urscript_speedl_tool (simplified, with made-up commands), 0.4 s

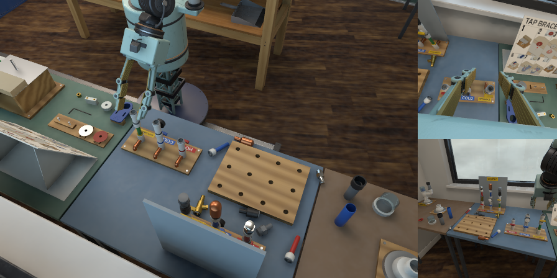R -270 750 697, -32 80 -51, -89 -6 46, 73. Base. Camera 977, -2 80 60, 100 2 0

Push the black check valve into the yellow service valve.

speedl(in_tool([0.125, -0.070, 0.136, -0.32, 0.12, -0.04]), a=5)
rq_move(150)
set_base([0.000, 0.000, 0.000])
